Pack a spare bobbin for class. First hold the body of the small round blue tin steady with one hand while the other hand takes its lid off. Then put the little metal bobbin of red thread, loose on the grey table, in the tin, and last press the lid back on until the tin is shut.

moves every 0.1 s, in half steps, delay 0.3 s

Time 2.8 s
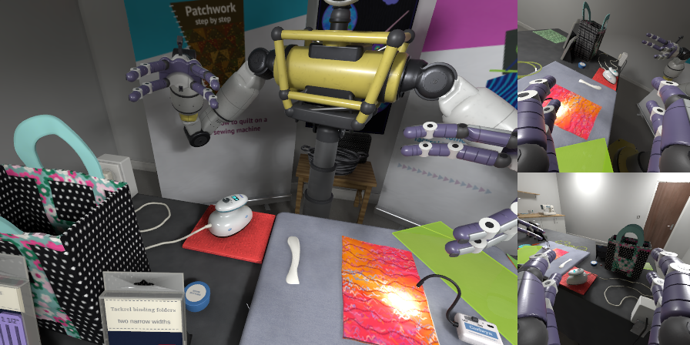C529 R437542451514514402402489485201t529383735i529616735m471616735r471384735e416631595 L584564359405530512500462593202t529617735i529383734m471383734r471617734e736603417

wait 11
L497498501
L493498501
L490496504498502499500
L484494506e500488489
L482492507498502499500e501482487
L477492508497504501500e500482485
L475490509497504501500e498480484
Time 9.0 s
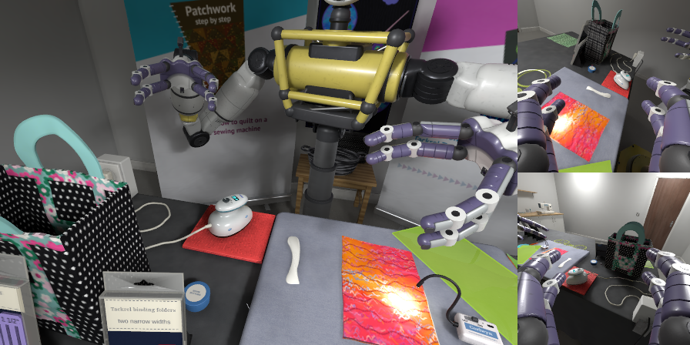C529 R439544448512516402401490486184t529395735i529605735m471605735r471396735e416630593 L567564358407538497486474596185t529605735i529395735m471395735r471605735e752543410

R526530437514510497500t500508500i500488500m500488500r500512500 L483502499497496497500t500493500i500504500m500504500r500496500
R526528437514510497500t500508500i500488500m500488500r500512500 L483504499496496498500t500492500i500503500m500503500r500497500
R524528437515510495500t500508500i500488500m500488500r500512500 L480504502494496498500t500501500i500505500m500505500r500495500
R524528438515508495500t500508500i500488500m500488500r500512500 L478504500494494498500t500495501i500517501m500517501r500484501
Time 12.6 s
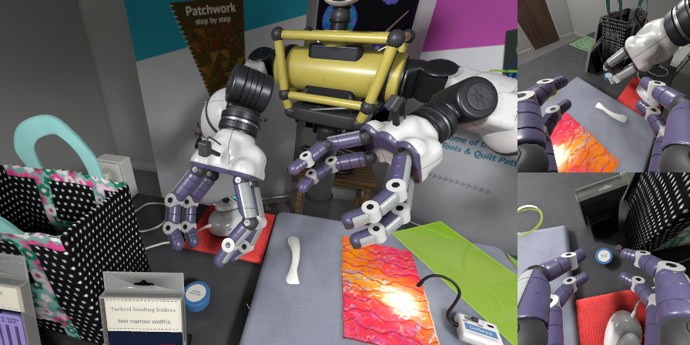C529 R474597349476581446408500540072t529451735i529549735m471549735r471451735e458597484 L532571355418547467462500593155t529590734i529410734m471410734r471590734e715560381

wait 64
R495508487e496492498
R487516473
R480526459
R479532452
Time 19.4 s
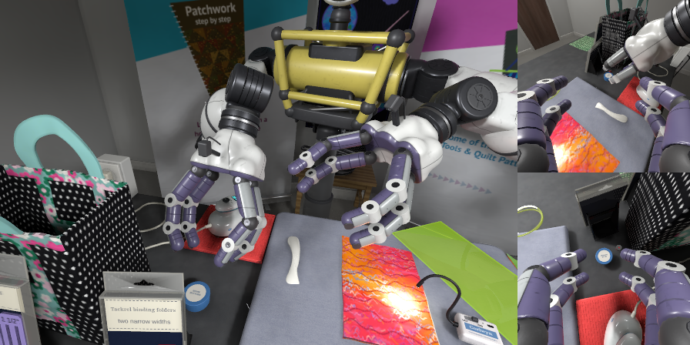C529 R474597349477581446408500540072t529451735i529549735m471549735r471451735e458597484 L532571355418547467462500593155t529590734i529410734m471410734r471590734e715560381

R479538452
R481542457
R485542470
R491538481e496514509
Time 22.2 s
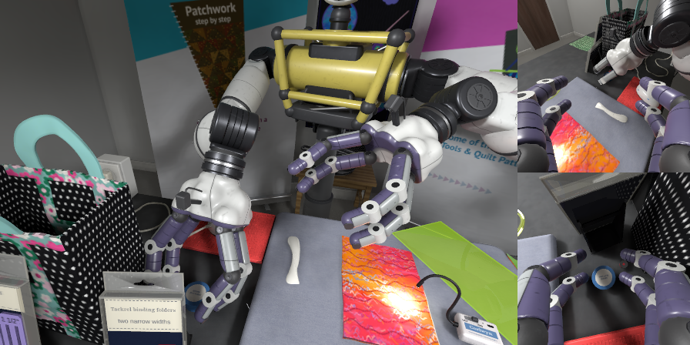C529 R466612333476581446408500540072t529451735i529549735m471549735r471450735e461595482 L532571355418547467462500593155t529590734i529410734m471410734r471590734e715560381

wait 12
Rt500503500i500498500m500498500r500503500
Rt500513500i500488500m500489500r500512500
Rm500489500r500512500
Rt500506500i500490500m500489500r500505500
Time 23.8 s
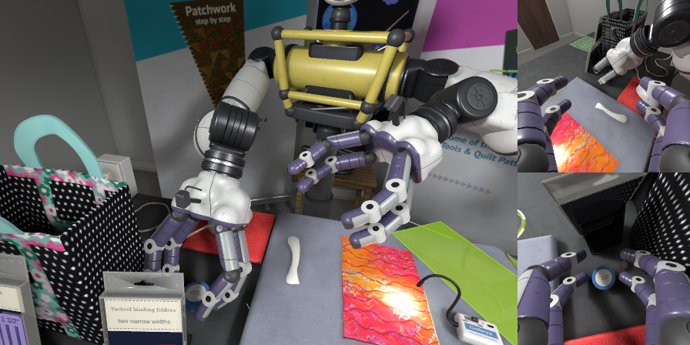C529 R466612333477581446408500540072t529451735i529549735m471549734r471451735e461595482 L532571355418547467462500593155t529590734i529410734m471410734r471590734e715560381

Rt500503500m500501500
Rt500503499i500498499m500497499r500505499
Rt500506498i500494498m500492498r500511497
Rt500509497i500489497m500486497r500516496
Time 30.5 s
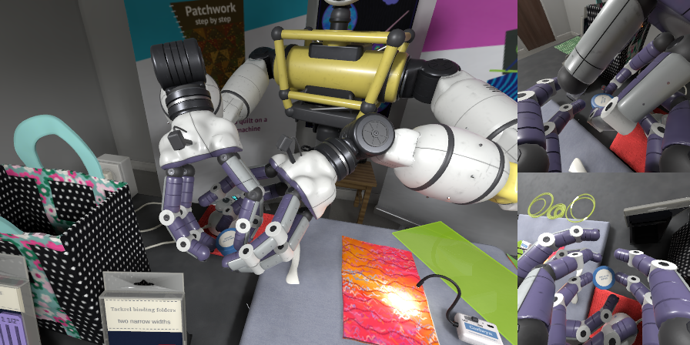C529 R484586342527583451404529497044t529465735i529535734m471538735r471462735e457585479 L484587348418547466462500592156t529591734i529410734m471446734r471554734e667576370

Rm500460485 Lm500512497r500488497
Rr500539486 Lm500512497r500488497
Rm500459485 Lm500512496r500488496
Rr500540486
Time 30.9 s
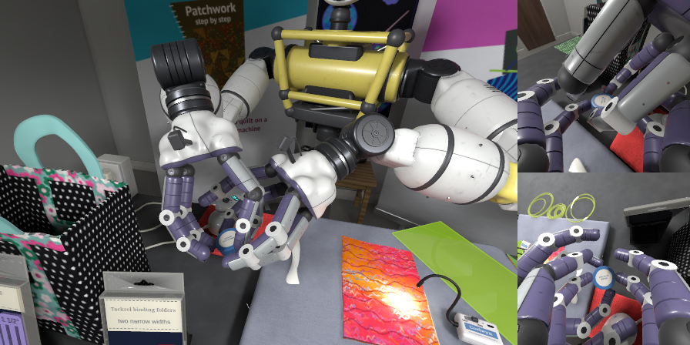C529 R484586342527583451404529497044t529465735i529535734m471538735r471462735e457585479 L484587348418547466462500592156t529591734i529410734m471461731r471538732e667576370

Rm500458484r500540485 Lm500511497r500489497
Rr500541485
hold
R500498500m500457484r500542485
R498496499m500457483r500542484
R498494499
R498492499m500456483r500543484
R498492499
R496492498r500544483
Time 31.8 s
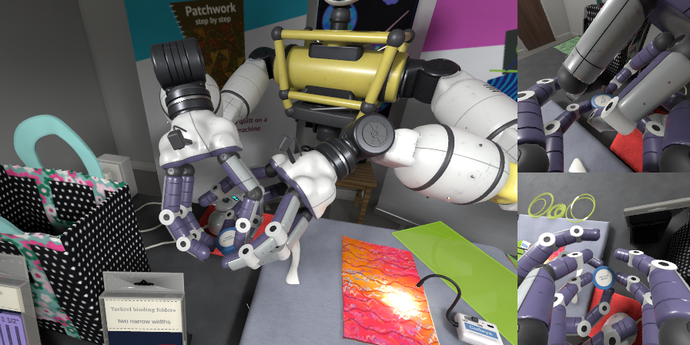C529 R484586343527583451404529497044t529465735i529535734m471537735r471462735e457584479 L484587348418547466462500593156t529591734i529410734m471463731r471535731e667576370

R496490498m500455482
R496490498r500545483
R496484500
R490468502m500454481r500546482
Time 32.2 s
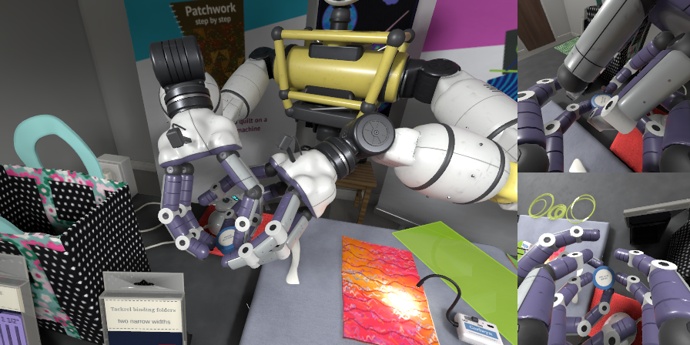C529 R483585342527583451404529497044t529465735i529535734m471537735r471462735e456584479 L484586348418547466462500592156t529591734i529410734m471463731r471535731e667576370

R484446506
R477426514
R466422525501504503500m500453481r500547481e472456499 L494504498500498500500
R449442544499508508500 L486516492501494498500
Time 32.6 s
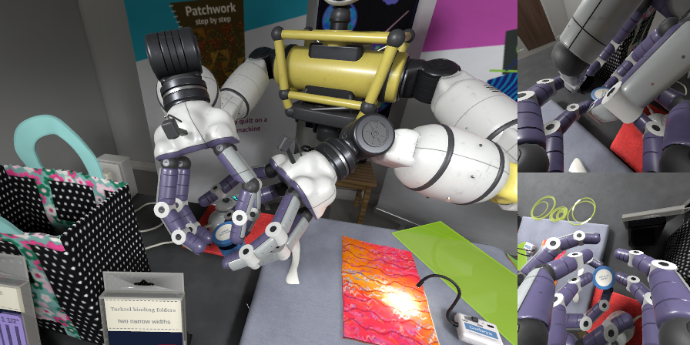C529 R482580342527583451404529497044t529465735i529535734m471537735r471462735e456581478 L484587348418547466462500592156t529591734i529410734m471463731r471535731e667576370

R437474558496512514500m500452480r500548481 L473530487501488498500
R429500566497518518500 L462542482501484498500
R427516571497520518500e446542547 L455552477501480498500
R429518570499518519500r500548480e421522560 L452556475499478497500
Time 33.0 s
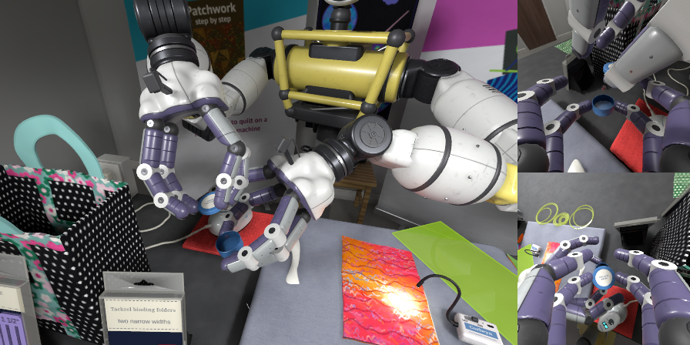C529 R474565348522583450403526500044t529465735i529535734m471537735r471462735e450574478 L483588347419547465460500592156t529591734i529410734m471463731r471535731e665577370

R429520570499518519500e399498570 L454558476499478497500
R433520567499516517500e411496567 L460554481499482497500
R441516558501512513500e436500554 L472546484498488499500
R457512541502510510500m500452479e450490542 L482536490
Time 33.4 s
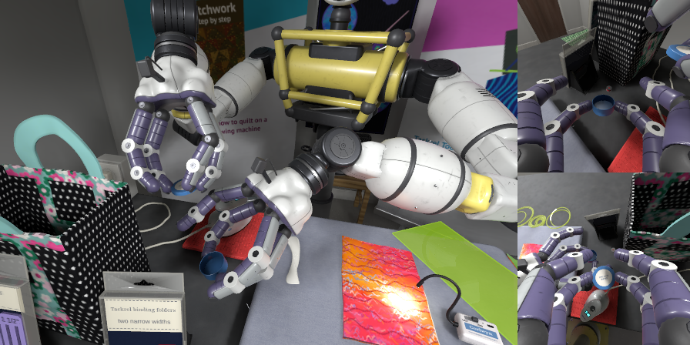C529 R458566363502582444402512514044t529465735i529535734m471537735r471462735e437582489 L474599341425549456449499586155t529590734i529410734m471463731r471535731e652584372

R475510524502506505500e462482529 L490528494
R491506511e479486515 L493520495500498500500
Re495494502 L497516497
Rr500549479 L498508499
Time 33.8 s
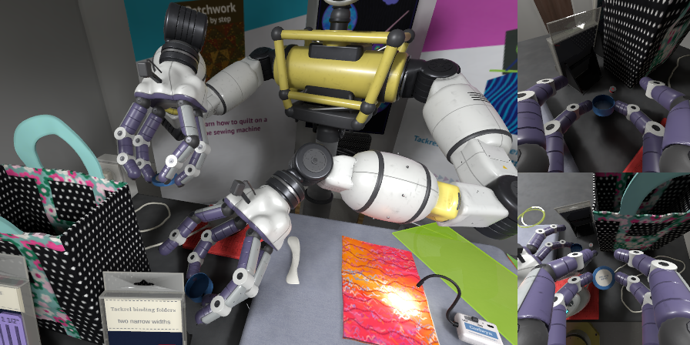C529 R445569375486580442403501525044t529465735i529535734m471537735r471462735e421582502 L468609337430550449441500581155t529591734i529410734m471463731r471535731e643589375

R500498500
hold
hold
Lt500478501i500513501m500493499r500507499
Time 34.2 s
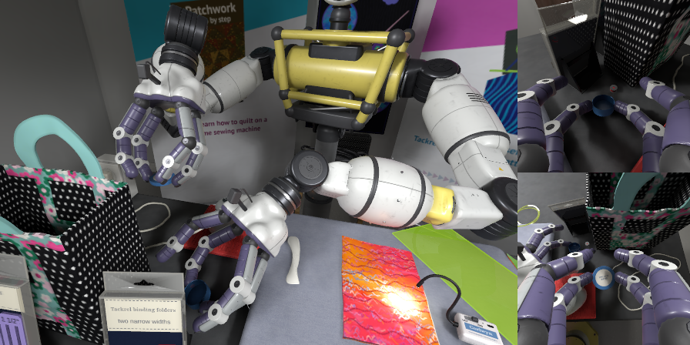C529 R443570376485581443403500526044t529465735i529535734m471537735r471462735e418580504 L467612336430550449441500581155t529590734i529410734m471463731r471535731e642591376

Lm500494499r500506499
Lt500478500i500513501m500494499r500505498
Lt500480499i500513500m500489501r500510501
Lt500482499i500513500m500494502r500507502
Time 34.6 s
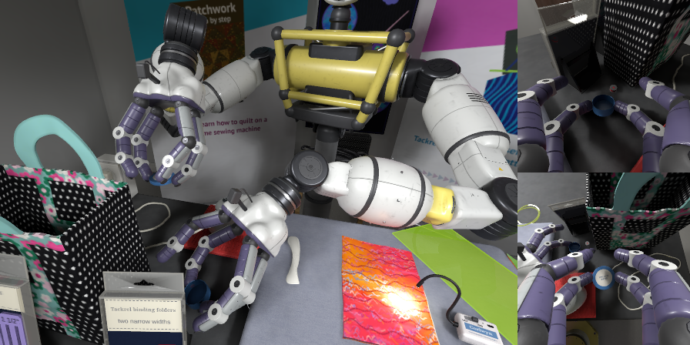C529 R443570376485581443403500526044t529465735i529535734m471537735r471462735e418580504 L467612337430550449441500581146t529584735i529413734m471462730r471536730e642591376

Li500513500m500499502r500503502
Li500512499m500502502r500500502
Li500512499m500501502r500500502
Li500510500m500499502r500501502
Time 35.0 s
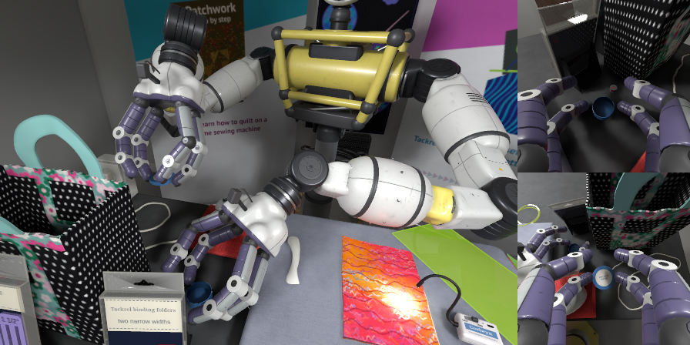C529 R443570377485581443403500526044t529465735i529535734m471537735r471462735e418580504 L467612336430550449441500581097t529554734i529431735m471451731r471547731e642591376

Li500508500m500498502r500502502
Li500505500
Lm500498502
L500498500t500495492i500505494m500506488r500493488
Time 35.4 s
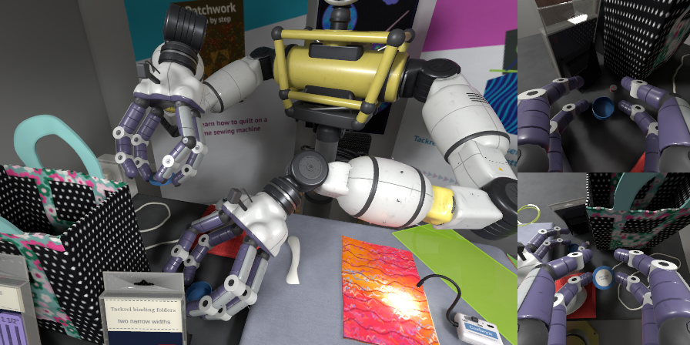C529 R443570377485581443403500526044t529465735i529535734m471537735r471462735e418580504 L467612337430550449441500581079t529550734i529446734m471452733r471548733e642591376

L504480502t500489485i500512479m500512476r500487476
L505462504499502502500t500488479i500512478m500511479r500489480
L490458504498510506500t500489485i500510485m500509489r500491489
L468470499494520508500i500510495m500510497r500490497
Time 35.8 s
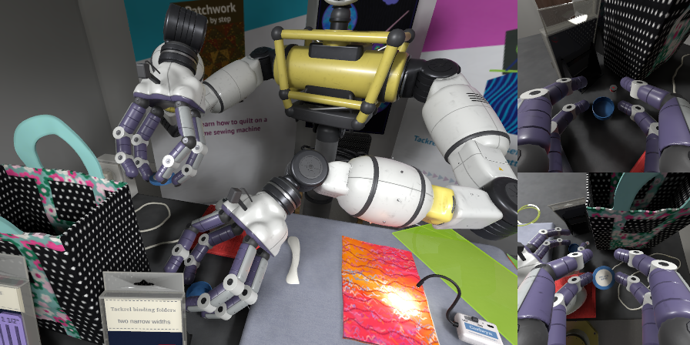C529 R443570376485581443403500526044t529465735i529535734m471537735r471462735e418580504 L467612337430550449441500581066t529545729i529454730m471457727r471543726e642591376

L453490493493526512500t500496498i500506499m500506499r500494499
L454508491492526514500t500497499i500505500m500505500r500495500
L464512493494522515500t500495500i500505500m500504500r500497500
L474510495495516511500t500497499i500501499m500501499r500499499
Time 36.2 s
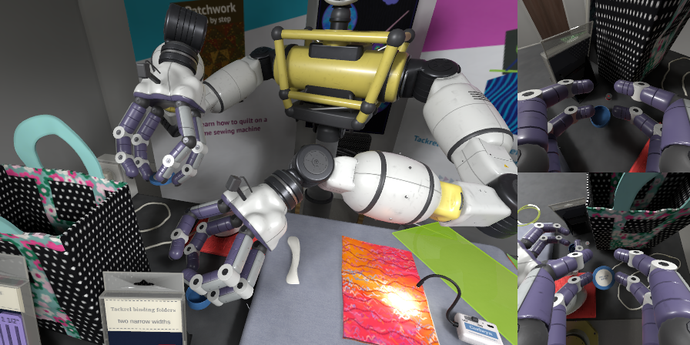C529 R443570376485581443403500526044t529465735i529535734m471537735r471462735e418580504 L463604337424546454449500586037t529532711i529470711m471471710r471529710e643588374

Lt500495498i500506497m500506497r500494497
Lt500500499i500502499m500502499r500498499
L500500500t500497499i500507498m500507498r500494498
Lt500500501i500500501m500500501r500500501
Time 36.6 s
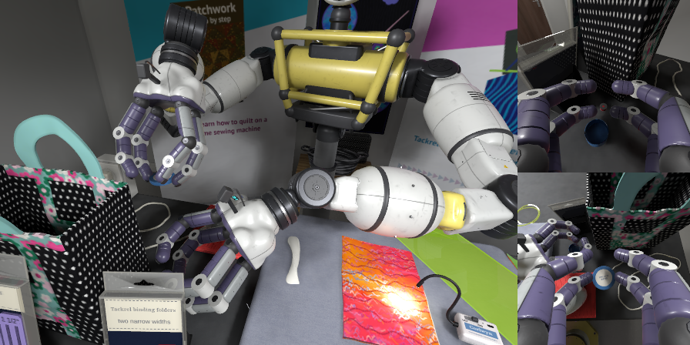C529 R443570376485581443403500526044t529465735i529535734m471537735r471462735e418580504 L455606336415538463461501592028t529527710i529474710m471474710r471526710e643588374

Lt500496499i500504499m500504499r500496499
Lt500500501i500496502m500496502r500504502
Lm500496502
Lr500504502e502486494
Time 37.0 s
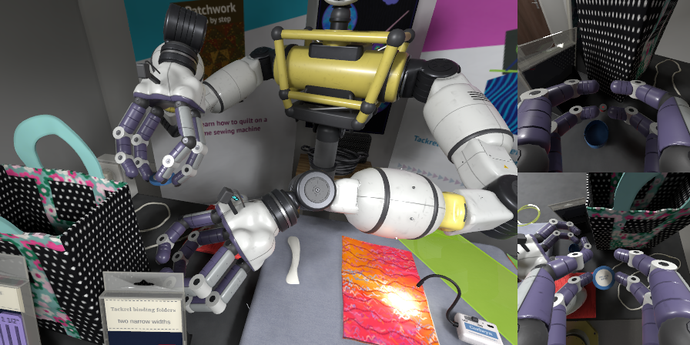C529 R443570376485581443403500526044t529465735i529535734m471537735r471462735e418580504 L455606336415538464461500592020t529524709i529479709m471479709r471521708e644589374

Li500499501e505468487
L500500500e505456483
Le506450481
Le505452483
hold
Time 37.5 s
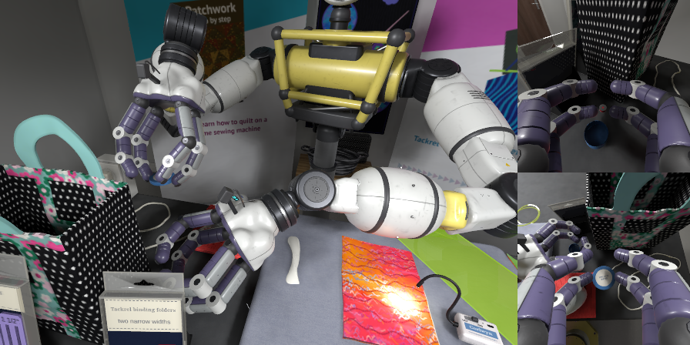C529 R443570376485581443403500526044t529465735i529535734m471537735r471462735e418580504 L455606336415537464461500592024t529525710i529475710m471476710r471525710e644586373

hold
Le502488496
hold
hold
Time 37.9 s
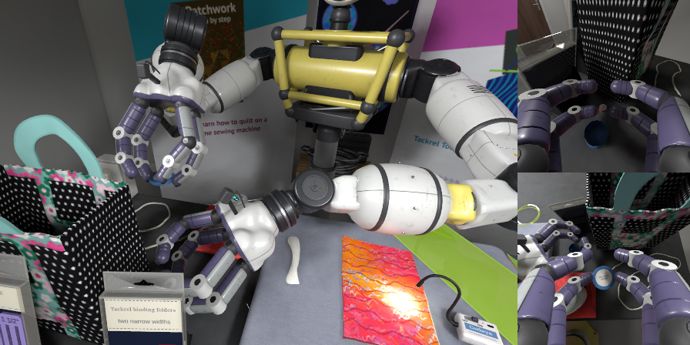C529 R443570376485581443403500526044t529465735i529535734m471537735r471462735e418580504 L455606336415537463461500592024t529525710i529475711m471476710r471525710e645578371

hold
L493504497t500502500i500497500m500497500r500503500
L485510494
L478518491i500498500r500502500
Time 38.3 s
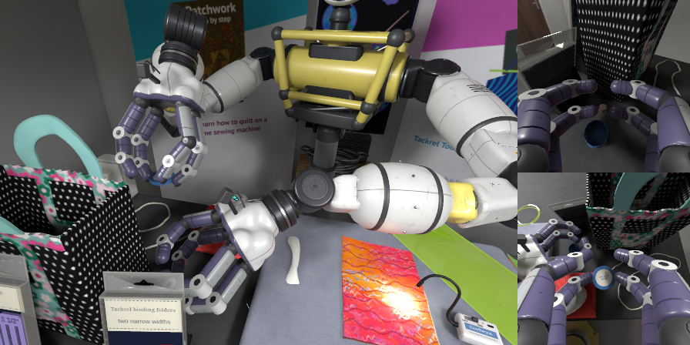C529 R443570377485581443403500526044t529465735i529535734m471537735r471462735e418580504 L455606336415537464461500592024t529525710i529475711m471476710r471525710e645577370

L478522491
L484530491
L492532494
L496528498
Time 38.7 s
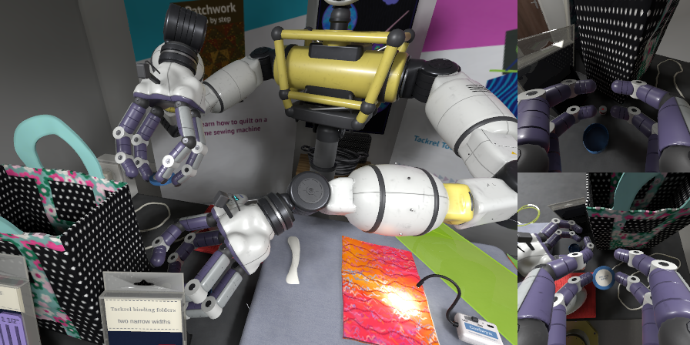C529 R443570377485581443403500526044t529465735i529535734m471537735r471462735e418580504 L452608335415538464461500592028t529527710i529473711m471473710r471527710e642577370

L498518499
hold
L501504498
hold
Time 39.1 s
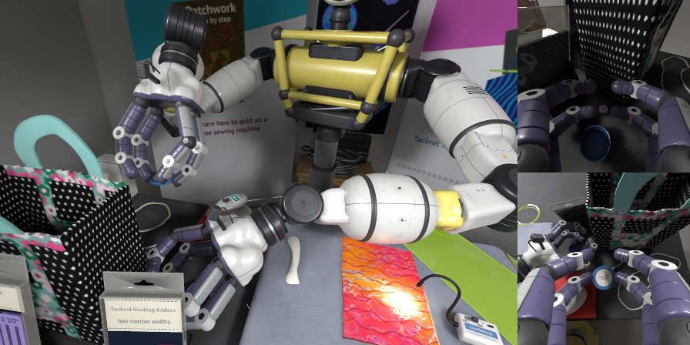C529 R443570376485581443403500526044t529465735i529535734m471537735r471462735e418580504 L449614334415538464461500592028t529527710i529473711m471473710r471527710e639581372

hold
L500504500t500495501i500506500m500505501r500495501
Li500510500m500510501r500489501
Lt500495500i500505500m500505500r500495500
Lt500497499i500505499m500506499r500494499
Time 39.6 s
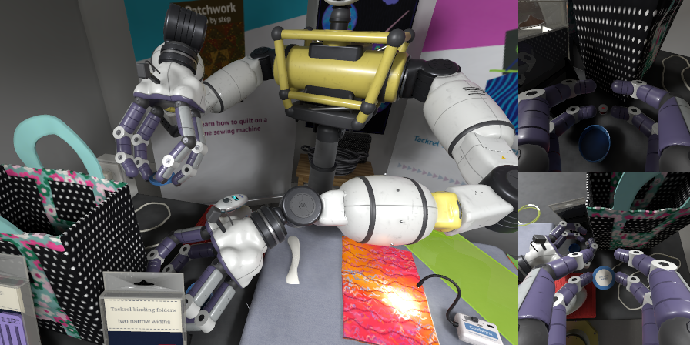C529 R443570377485581443403500526044t529465735i529535734m471537735r471462735e418580504 L449615334415538464461500592028t529526710i529473711m471473710r471527710e639581372

Lt500497500i500503500
Lt500497500
Lt500501500i500501500m500501500r500499500
Lt500499499i500504498m500505498r500495498
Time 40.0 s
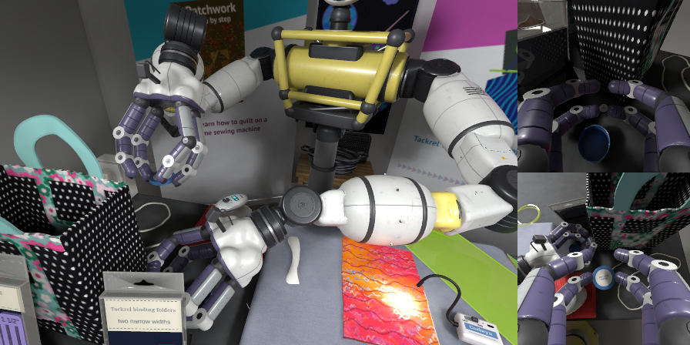C529 R443570377485581443403500526044t529465735i529535734m471537735r471462735e418580504 L449615334415538464461500592014t529520710i529481711m471480711r471520711e639581372

L501504498t500497497i500507496m500508496r500492496
Lt500495497i500509496m500511495r500489495
Li500506497m500510495
Lt500499500i500502499m500510496r500490496
Lt500502503i500492504m500502500r500498500
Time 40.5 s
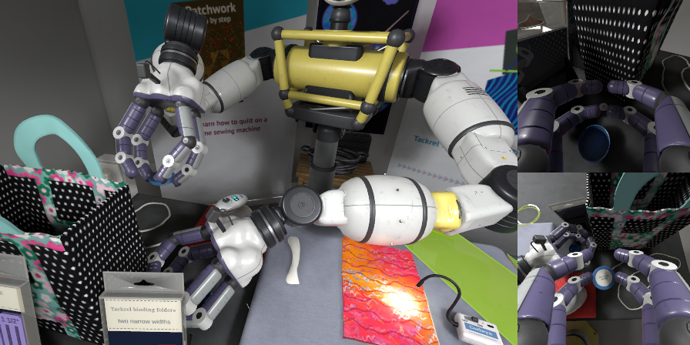C529 R443570377485581443403500526044t529465735i529535734m471537735r471462735e418580504 L449615334415538464461500592006t529518709i529486709m471481711r471519711e639581372

L501502498r500497500
L501494498t500501502m500503499r500497499
L503482499r500496499
L506464500r500496498
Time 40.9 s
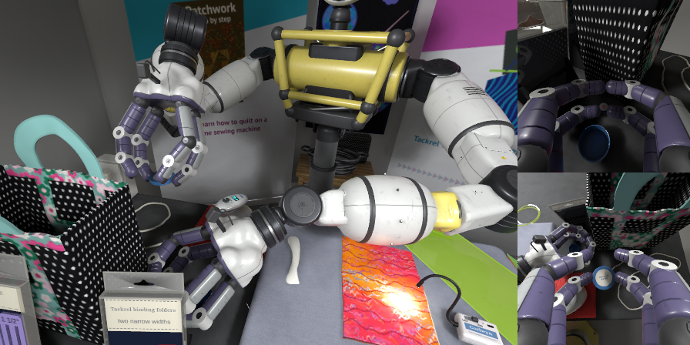C529 R443570377485581443403500526044t529465735i529535734m471537735r471462735e418580504 L449615334415538464461500592001t529516709i529489708m471481711r471519711e639581372

L511456505500504500500m500504498e517460485
L527466509500514500500r500495498
L542486509500524500500m500505498
L553496507502528501500r500495497
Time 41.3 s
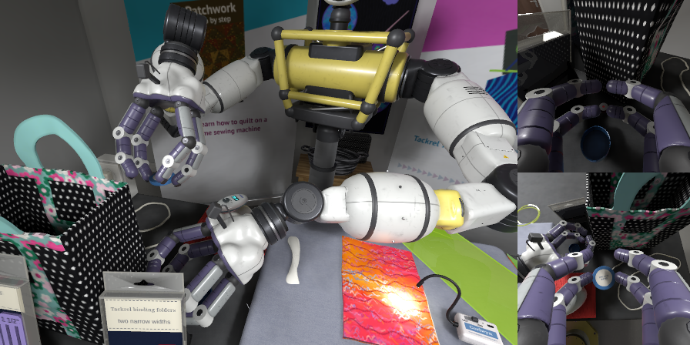C529 R443570376485581443403500526044t529465735i529535734m471537735r471462735e418580504 L450611334415537464461500592008t529517711i529483711m471481712r471519712e640580371

L553498507503530499500m500506498r500494497
L544504508503526499500m500506497
L537508505503522499500r500494497
L527516503502516496500m500507496r500494496e500388489
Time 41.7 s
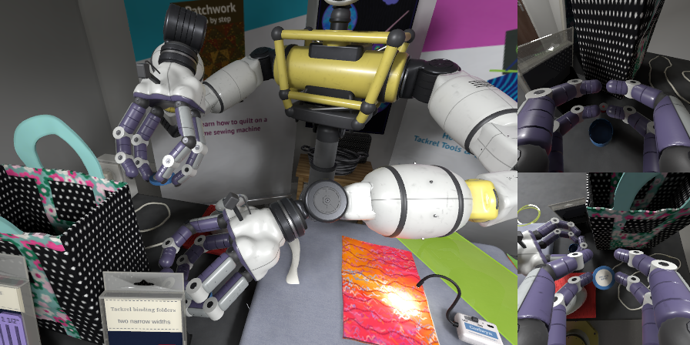C529 R443570376485581443403500526044t529465735i529535734m471537735r471462735e418580504 L458606336410537475473501596008t529517711i529483711m471481712r471519712e650568367

L515516495502506496500r500493496e493434495
L502516505m500508496e490464498
Le492480499
Lm500508495r500492496
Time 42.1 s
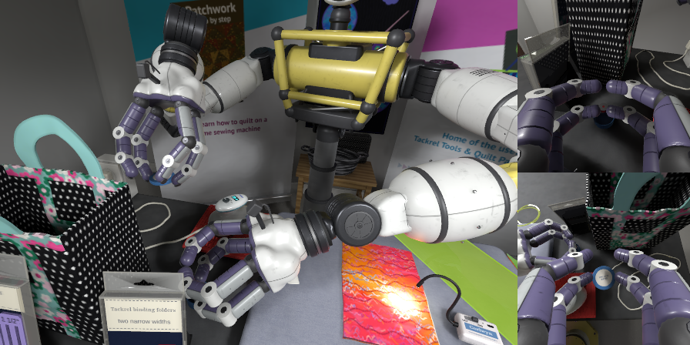C529 R443570377485581443403500526044t529465735i529535734m471537735r471462735e418580504 L466608337407536488488500599008t529517711i529483711m471481712r471519712e657550364

Lm500509495
Lr500491495
hold
Lm500510495
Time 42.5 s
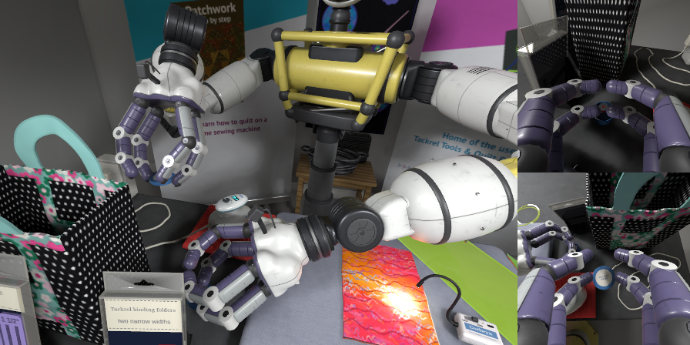C529 R443570377485581443403500526044t529465735i529535734m471537735r471462735e418581504 L466609338408537490489500599008t529517711i529483711m471481712r471519711e656546364

Lm500510494r500490495
Lt500502500i500499500m500509494r500491495
Lt500507500i500493500m500503494r500498495
Lm500502494r500499494
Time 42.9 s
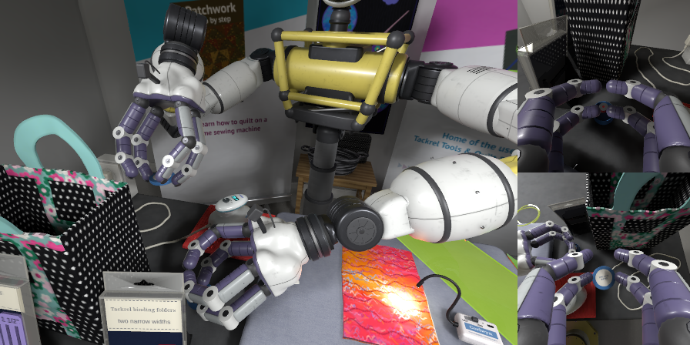C529 R443570377485581443403500526044t529465735i529535734m471537735r471462735e418580504 L466609338408537490489500599008t529517711i529483711m471481712r471519711e655545364

Lm500501495r500500495
Lm500500498r500500498
Lm500499500
Lm500499501r500501501
